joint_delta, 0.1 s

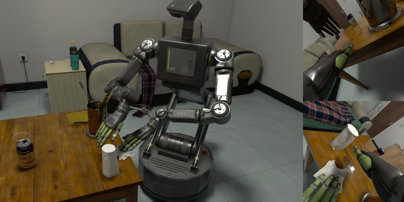R joints 41 23 -46 98 8 -92 54, 555 -163 637, 5 -11 -99, 97 -24 7, 13, tips 55 103 75, 24 135 106, 4 128 122, -13 115 119, -34 110 98. L joints 52 13 -96 94 -1 -56 79, 447 -102 534, 24 -15 -96, -83 48 -28, 24, tips 55 -104 74, 25 -138 104, 4 -148 107, -17 -139 104, -40 -123 85. Torso joints 195. Camera 1427 360 1323, -84 -33 -43, -39 92 5

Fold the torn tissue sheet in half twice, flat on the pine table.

R497496498501499495502498t501500500i500498502m500497501r500496501l501498501 L502497499493518502494497t500500500i500500500m500505504r500501501l500500500
